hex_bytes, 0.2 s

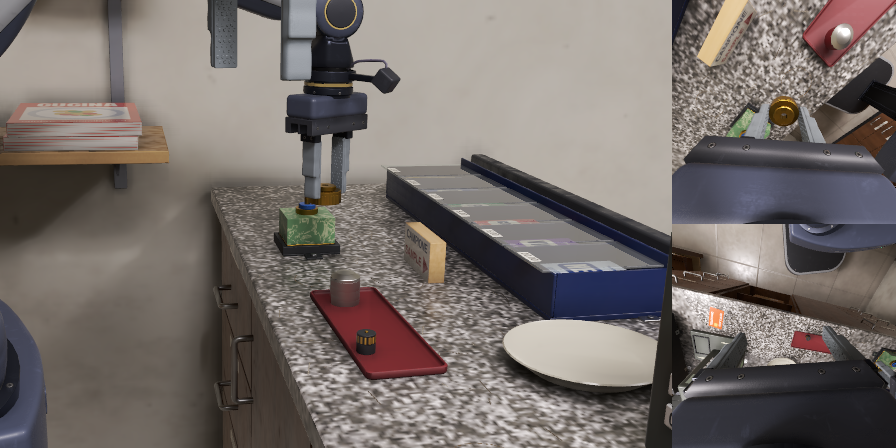R -58 39 659, 0 100 0, -52 0 85, 110. L -7 230 1107, 0 100 -1, -64 -1 -77, 42. Camera 348, 1 25 97, 100 -3 0

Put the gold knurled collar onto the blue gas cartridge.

80080080080080080000062C6927CB80F7FA664B4D
